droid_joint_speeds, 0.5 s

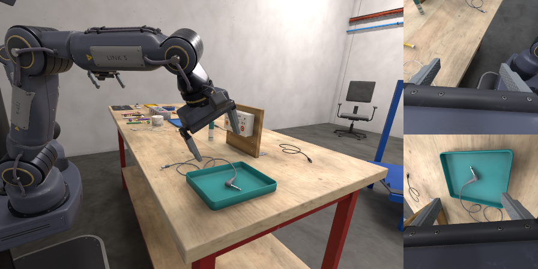R joints 21 15 -24 61 15 74 46, 472 -548 145, 47 7 -88, -88 8 -46, 110. L joints -19 -11 -6 98 23 75 116, 350 114 244, 22 -72 -66, -95 -30 1, 110. Torso joints 343. Base. Camera 181 -917 301, 53 80 -28, 84 -54 3

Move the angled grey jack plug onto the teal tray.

done
